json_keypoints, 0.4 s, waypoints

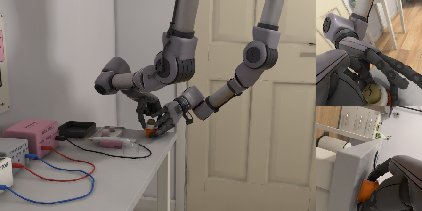R 353 72 18, 55 73 -41, -79 62 4, 68, tips 20 36 125, 24 86 126, 5 153 102, -20 145 97, -43 116 92. L 345 77 45, -21 4 -98, 15 99 1, 23, tips 14 -20 124, 23 -72 126, 5 -43 69, -11 -41 61, -27 -37 55. Base. Camera -679 1114 455, 67 -70 -23, -72 -69 0
{"right": {"points": [287.5, -15.6, 67.1, 388.2, 44.6, 16.3, 318.7, 99.1, 19.8], "thumb": [19.8, 36.0, 125.3], "index": [24.0, 85.7, 125.8], "middle": [5.0, 153.1, 101.8], "ring": [-20.1, 144.6, 97.4], "little": [-42.9, 116.2, 92.3]}, "left": {"points": [369.9, 72.4, 162.4, 348.4, 98.4, 45.3, 342.1, 55.7, 44.9], "thumb": [13.6, -19.5, 124.1], "index": [22.7, -72.1, 125.5], "middle": [5.0, -43.3, 68.9], "ring": [-11.5, -40.5, 60.8], "little": [-27.1, -37.5, 55.2]}, "base": [0.0, 0.0, 0.000]}

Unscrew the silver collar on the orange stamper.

{"right": {"points": [286.4, -15.1, 66.7, 381.5, 49.4, 16.1, 323.4, 95.0, 19.0], "thumb": [22.3, 55.5, 119.0], "index": [22.4, 66.2, 124.1], "middle": [5.0, 152.5, 102.4], "ring": [-19.8, 144.6, 97.5], "little": [-43.4, 117.0, 91.4]}, "left": {"points": [361.6, 97.7, 162.2, 334.0, 90.2, 44.8, 353.8, 70.2, 44.8], "thumb": [17.3, -36.3, 121.1], "index": [21.7, -57.4, 121.3], "middle": [5.0, -43.3, 64.0], "ring": [-11.5, -41.5, 56.7], "little": [-27.1, -38.5, 52.5]}}
